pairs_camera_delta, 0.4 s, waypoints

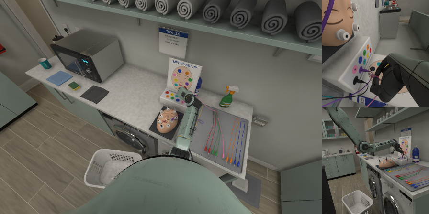R 201 -97 1029, 48 -14 87, -78 -52 35, 0, tips 23 48 127, 25 71 130, 8 54 76, -13 52 68. Base. Camera 911, 0 -61 -80

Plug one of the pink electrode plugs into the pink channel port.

position x=-4 y=+16 z=+36 rotation rx=+1.6 ry=+1.1 rz=-0.8 grip=+1 thumb thumb_x=+2 thumb_y=+18 thumb_z=-10 index index_x=+4 index_y=-19 index_z=-11 middle middle_x=+0 middle_y=+0 middle_z=+1 ring ring_x=+0 ring_y=+0 ring_z=+0 | base forward=+0 left=+0 turn_left=+0.0
